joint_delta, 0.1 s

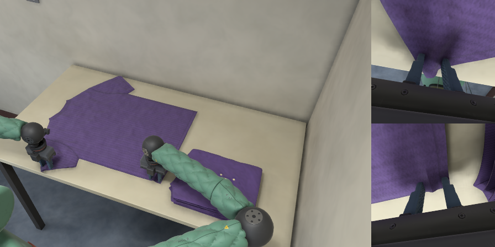R joints 100 52 -104 121 -88 81 -114, 653 -198 14, 0 0 -100, 5 -100 0, 33. L joints 113 66 -118 138 90 -79 73, 516 275 14, 0 0 -100, 5 -100 0, 32. Torso joints 475. Base. Camera -82 -619 1192, 66 26 -71, 39 -92 3

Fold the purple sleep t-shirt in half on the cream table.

R498501500500500497499498 L498502499500498502498498
